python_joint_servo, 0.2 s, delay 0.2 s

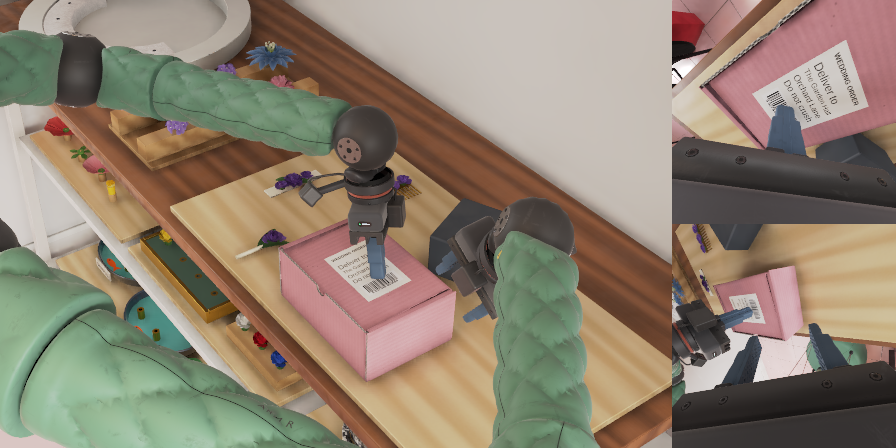R joints 57 70 -67 113 -79 60 40, 693 -332 1015, 11 56 -82, -9 -81 -57, 60. L joints 63 16 -78 94 68 -86 21, 718 -157 927, -3 -18 -98, 80 59 -13, 0. Torso joints 790. Base. Camera -134 -1007 1945, 53 58 -61, 74 -67 0
right.servo_j([0.990, 1.226, -1.168, 1.967, -1.385, 1.039, 0.704])
right.gripper.move(0.060)
left.servo_j([1.100, 0.278, -1.359, 1.647, 1.189, -1.500, 0.374])
left.gripper.move(0.000)
torso.move(0.790)
base.move(0.000, 0.000, 0.000)

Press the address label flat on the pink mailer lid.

right.servo_j([0.989, 1.227, -1.168, 1.966, -1.383, 1.038, 0.701])
left.servo_j([1.091, 0.322, -1.369, 1.659, 1.193, -1.477, 0.350])
